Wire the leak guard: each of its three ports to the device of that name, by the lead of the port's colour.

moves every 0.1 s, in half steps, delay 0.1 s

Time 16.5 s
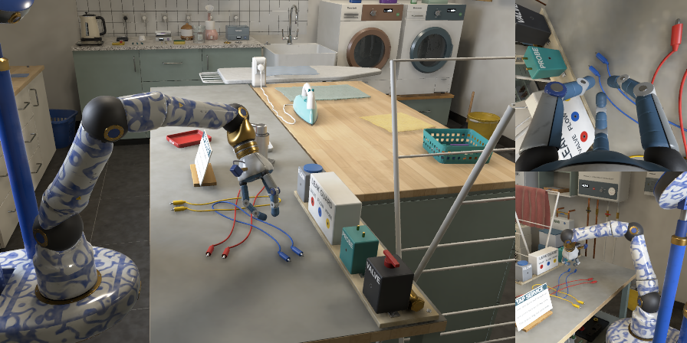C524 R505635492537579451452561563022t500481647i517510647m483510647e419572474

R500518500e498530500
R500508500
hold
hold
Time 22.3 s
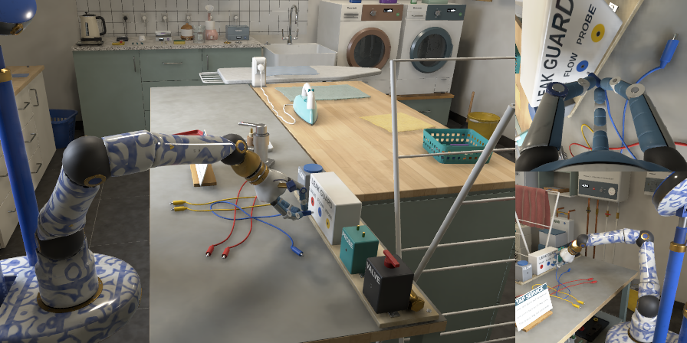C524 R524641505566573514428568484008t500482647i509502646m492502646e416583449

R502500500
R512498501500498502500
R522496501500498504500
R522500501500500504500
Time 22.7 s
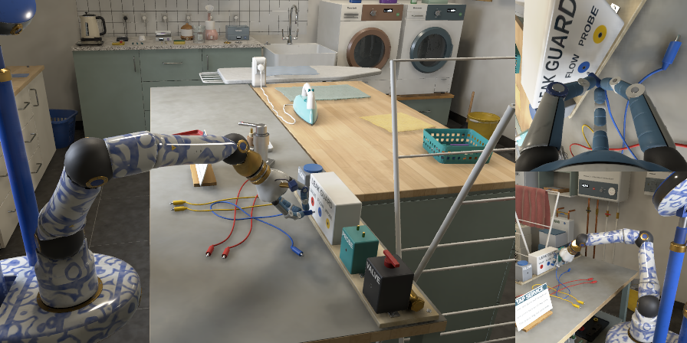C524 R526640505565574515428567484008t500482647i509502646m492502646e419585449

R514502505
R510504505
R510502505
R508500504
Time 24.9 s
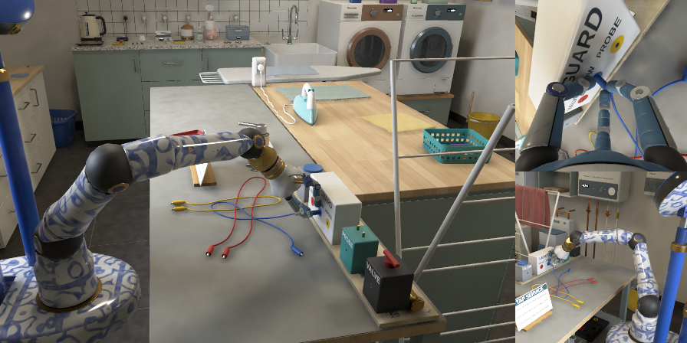C524 R532639507564576514426565484016t500482647i509512646m492512647e426588452

R482506495502500496500t500499500i501501500m499501500e477490487
R470500492502500494500t500498500i502503501m498503501e467484484
R462488492500500494500t500499500i502504500e457476486
R460480494500500494500t500501500i503502500m498506500e456476492
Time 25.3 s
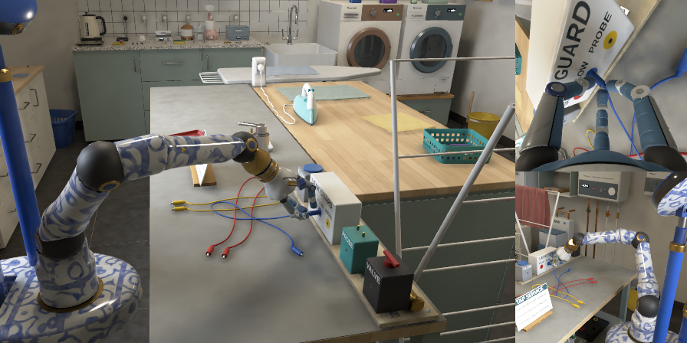C524 R527639506567573515429568484017t500481647i510513647m490510647e419585450

R474486495i504499500m496502500e470486494
Ri504497500m496498500
Ri503496500m497497500
Rm498497500
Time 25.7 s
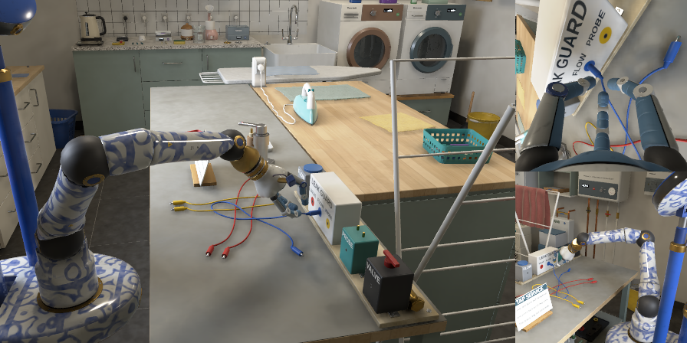C524 R524637505568572515430569485020t500482647i514511646m486511647e415583449

R498498500
R492494496500508500500
R484490491500518502500
R481492489500528504500
R481496487500534506500
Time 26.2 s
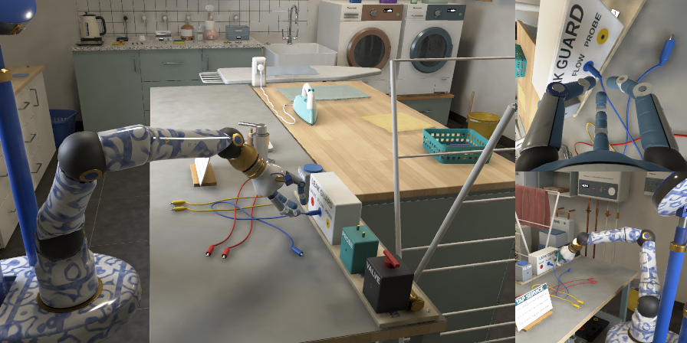C524 R522636504568572511429569489019t500482647i515509646m485509647e413580451

R483502485500536506500
R485504483500538504500
R485508481500538504500
R487510481500538506500
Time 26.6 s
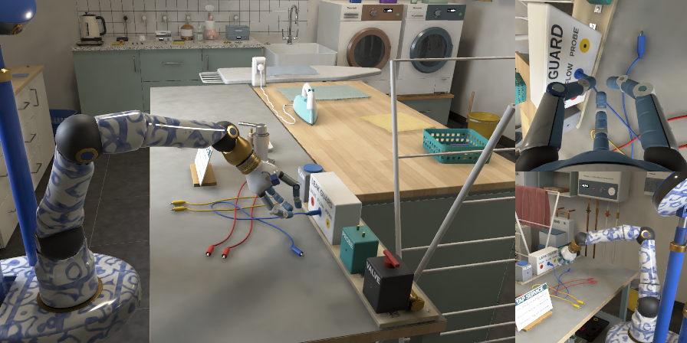C524 R518636500566575492426567510019t500482647i515509646m485509647e410574463

R489512481500538506500
R489512483500538506500
R489514483500538504500
R493516482502538504500
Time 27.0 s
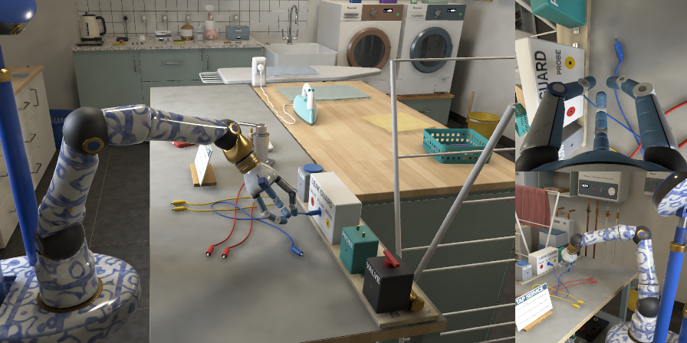C524 R516638496560577477429564528019t500482647i515509646m485509647e412574467

R495518482502538504500e536516510
R497520484502536506500
R499522486502530504500
R501522488502520502500
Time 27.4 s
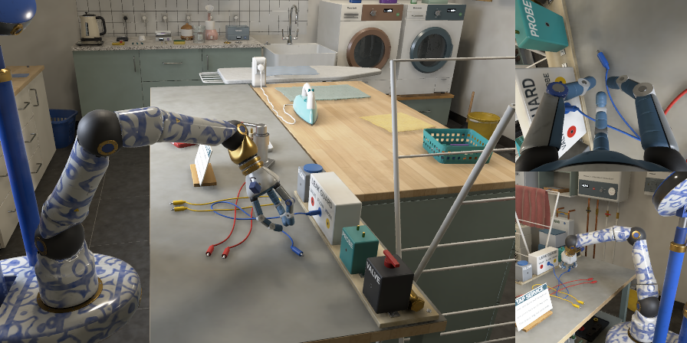C524 R514643492548579462438561549019t500482647i515509646m485509647e419577470

R500514492500510502500
hold
hold
R500498500
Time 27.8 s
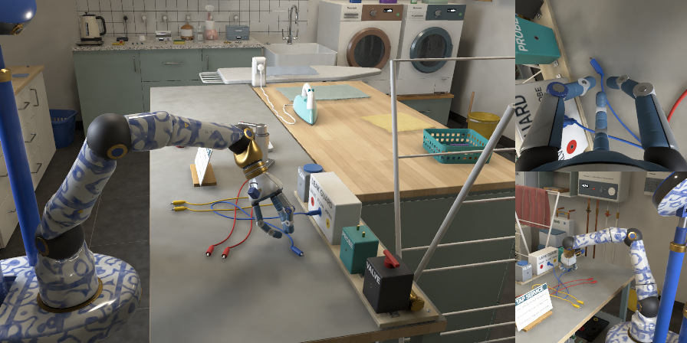C524 R514645490545580459441561553019t500482647i515509646m485509647e421578470

hold
hold
R513508489
R523518477
R527528473
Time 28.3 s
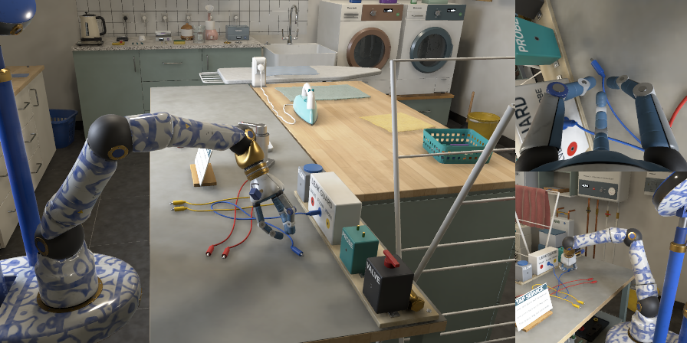C524 R517647488545580459441560553019t500482647i515509646m485509647e423579469

R523532477
R515530485500498498500
R506524492
R502514496
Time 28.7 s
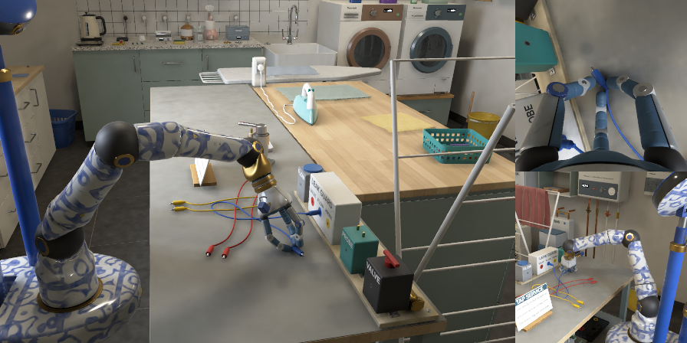C524 R520652485545579459441561553019t500482647i515508646m485508646e425582468

R502510498
Ri501503502m499503501
Rm499504502
Ri502504503m498505502
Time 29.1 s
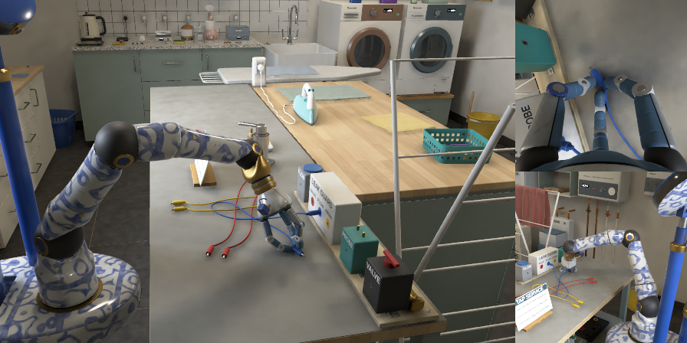C524 R520653485546579460441561553016t500482647i514506645m486506645e426582468

R502500496i503505503
R502494494500502500500i503506503m498506502
R504496494500516500500m498506502
R506500494500528502500i504504502
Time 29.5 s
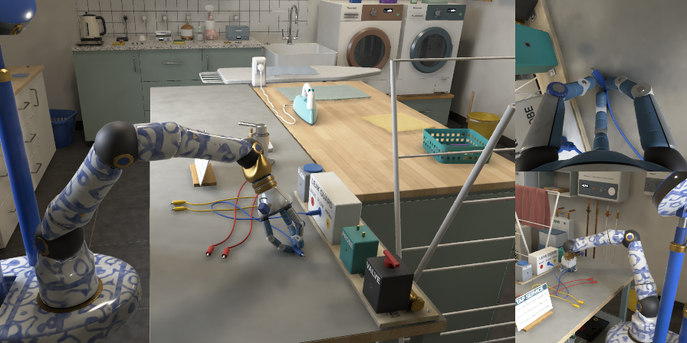C524 R520652484544579458443561555019t500482647i514509647m485510647e426582469

R506506498500522502500
R502510498
Rm497502502
Ri503504501m497502502
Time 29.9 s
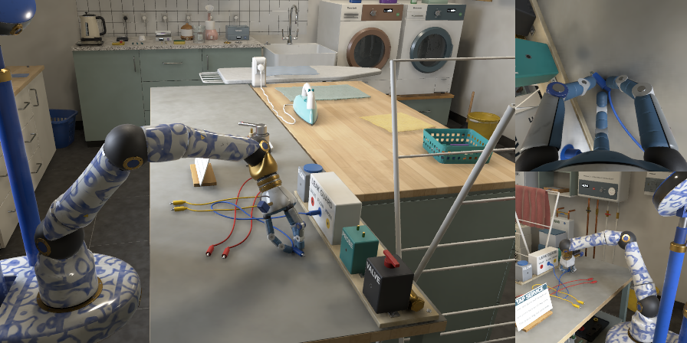C524 R521652484539579454449561561019t500482647i515508647m486509646e429584471

hold
hold
hold
hold
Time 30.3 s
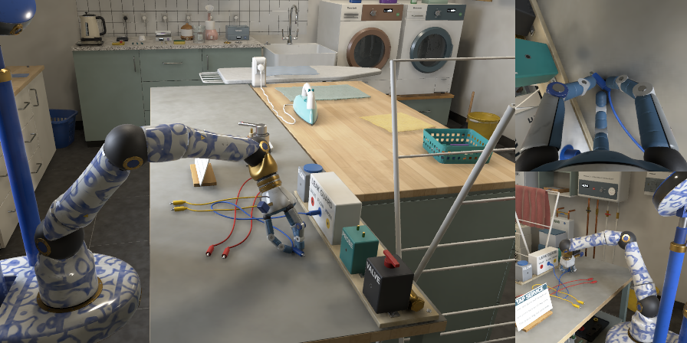C524 R521652484539579454449561561019t500482647i515508646m485508646e429584470

hold
Ri498499501m503499500
Ri485491495m517491494
hold
Ri489495497m511494496
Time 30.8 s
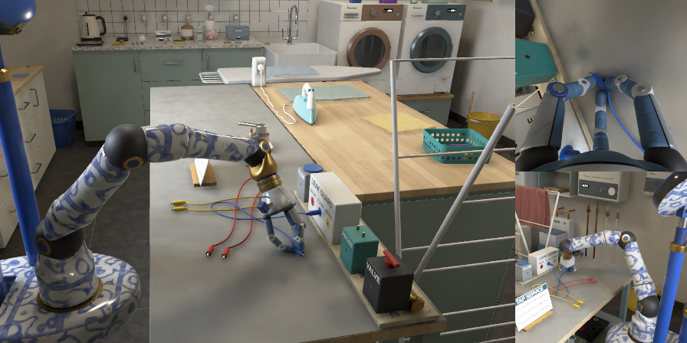C524 R521653484539580454449561561010t500482647i510504645m491504645e430584470

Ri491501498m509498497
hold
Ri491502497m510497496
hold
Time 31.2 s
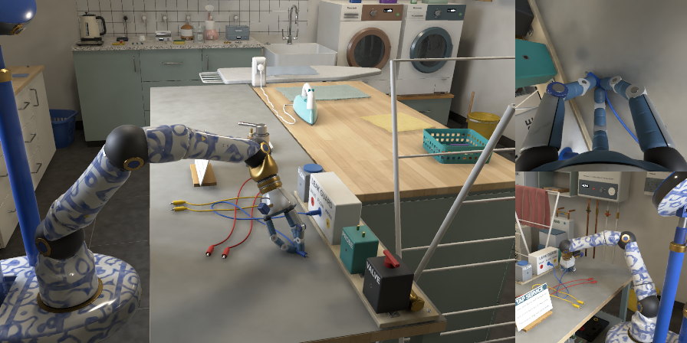C524 R521653484539579454449561561008t500482647i510502646m491502646e430584470

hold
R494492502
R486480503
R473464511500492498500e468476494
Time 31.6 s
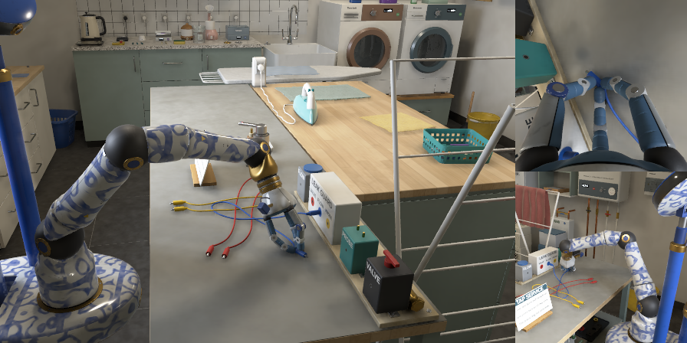C524 R520652484539580454448561561008t500482647i510503647m492502646e428583471

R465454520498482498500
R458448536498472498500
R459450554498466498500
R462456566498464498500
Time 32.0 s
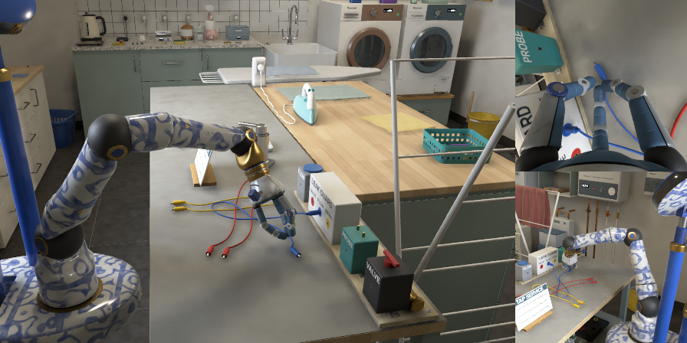C524 R514644488545579458443562554004t500482647i506505646m496499644e420577470

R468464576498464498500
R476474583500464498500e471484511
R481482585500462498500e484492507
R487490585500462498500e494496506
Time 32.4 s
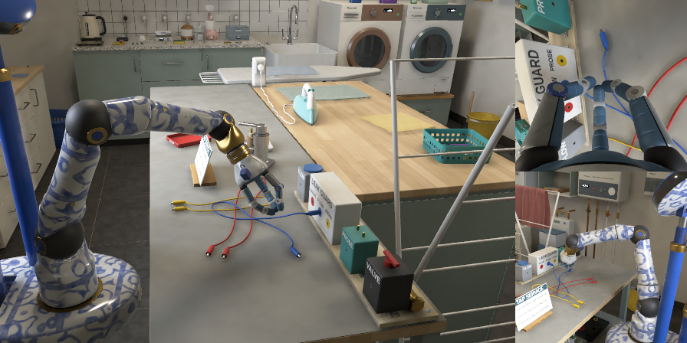C524 R507636506557577472431564534004t500482647i506506646m497498644e409571474

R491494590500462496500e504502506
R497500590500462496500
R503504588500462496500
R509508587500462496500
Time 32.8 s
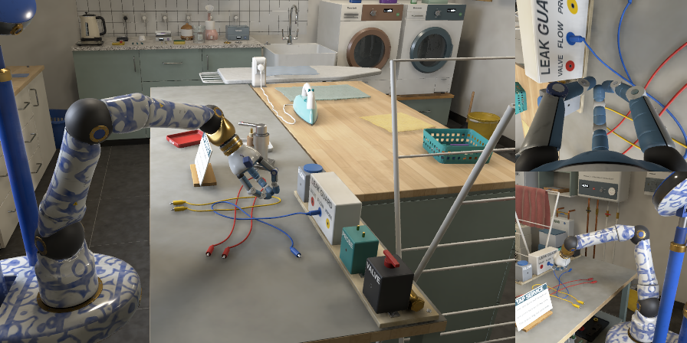C524 R506635525565575488426566514004t500482647i506506646m497498644e412572475

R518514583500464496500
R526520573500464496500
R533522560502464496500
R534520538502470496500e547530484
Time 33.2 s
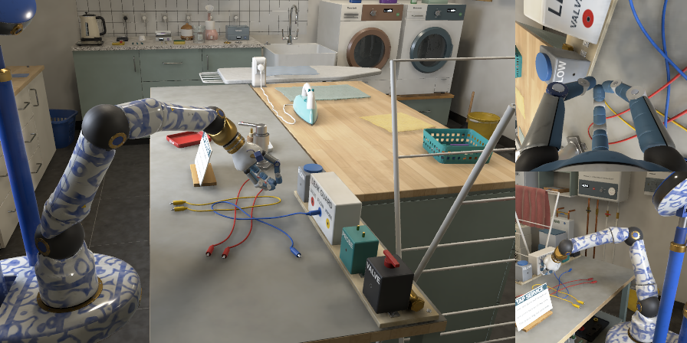C524 R510638542567574505426567494004t500482647i506507646m497498643e421577475

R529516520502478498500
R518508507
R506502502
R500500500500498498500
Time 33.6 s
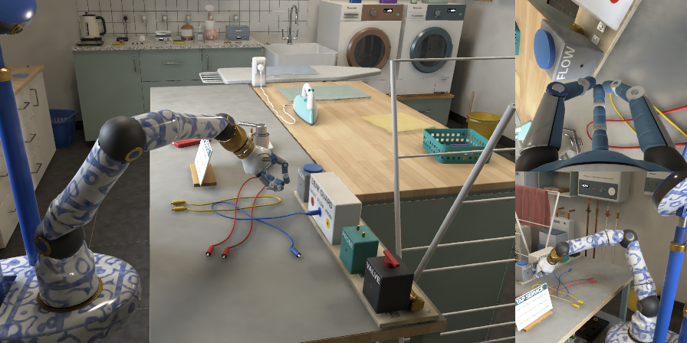C524 R515641547566573514428568485004t500482647i505507646m498498643e426581473

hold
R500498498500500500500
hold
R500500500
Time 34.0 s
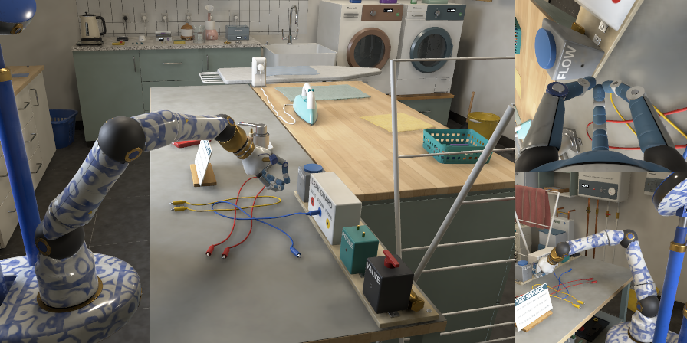C524 R515641547567573515429568484004t500482647i505507646m498498643e426580473

R498498500t500502500i508501501m489510504
R486490497t500500499i510502501m487511504
R472482493t500499500m488510503
R458472490t500499500
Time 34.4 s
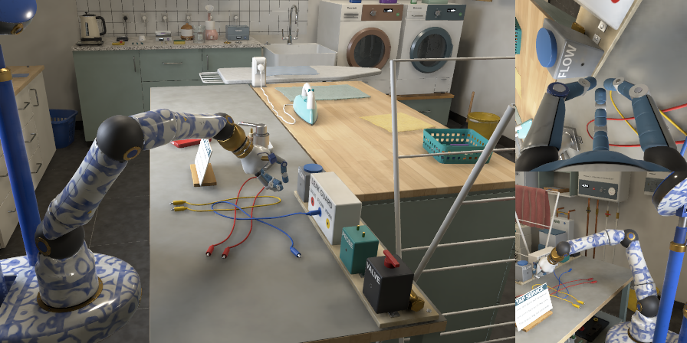C524 R512639546567573515429568485016t500483646i513508647m487507647e423579473

R452468489
R448466489m499501500
R450468489
R460472492
